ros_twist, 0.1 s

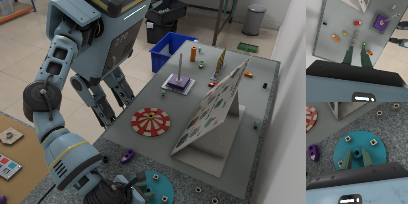R 495 -518 827, 24 66 -71, 94 -35 0, 29. L 485 298 1124, 4 -25 -97, -98 -19 0, 24. Base. Camera 687 -847 1549, -35 66 -66, 88 47 0

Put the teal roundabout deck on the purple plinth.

right_twist: {linear: {x: 0.000, y: 0.000, z: 0.034}, angular: {x: 0.00, y: 0.00, z: 0.00}}
right_gripper: {position: 0.000}
left_twist: {linear: {x: 0.000, y: 0.000, z: 0.000}, angular: {x: 0.00, y: 0.00, z: 0.00}}
left_gripper: {position: 0.024}
cmd_vel: {linear: {x: 0.000, y: 0.000}, angular: {z: 0.00}}
